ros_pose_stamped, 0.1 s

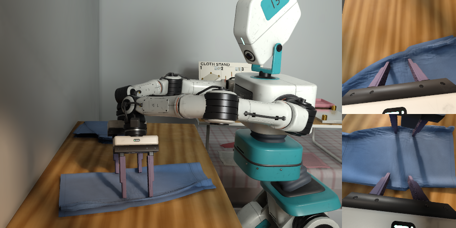R 542 67 800, -3 44 -90, 100 9 1, 65. L 525 262 800, -3 41 -91, 100 8 0, 65. Base. Camera 607 1384 1288, -15 -96 -22, -99 14 4
right_pose: {position: {x: 0.5418, y: 0.0668, z: 0.8004}, orientation: {x: -0.658, y: -0.718, z: -0.157, w: 0.167}}
right_gripper: {position: 0.0645}
left_pose: {position: {x: 0.5248, y: 0.2620, z: 0.7999}, orientation: {x: -0.663, y: -0.719, z: -0.143, w: 0.152}}
left_gripper: {position: 0.0650}
base: {forward: 0.0000, left: 0.0000, turn_left: 0.000}

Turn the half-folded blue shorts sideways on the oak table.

right_pose: {position: {x: 0.5420, y: 0.0668, z: 0.7976}, orientation: {x: -0.659, y: -0.718, z: -0.153, w: 0.165}}
right_gripper: {position: 0.0595}
left_pose: {position: {x: 0.5250, y: 0.2622, z: 0.7970}, orientation: {x: -0.664, y: -0.719, z: -0.142, w: 0.151}}
left_gripper: {position: 0.0600}
base: {forward: 0.0000, left: -0.0001, turn_left: 0.000}
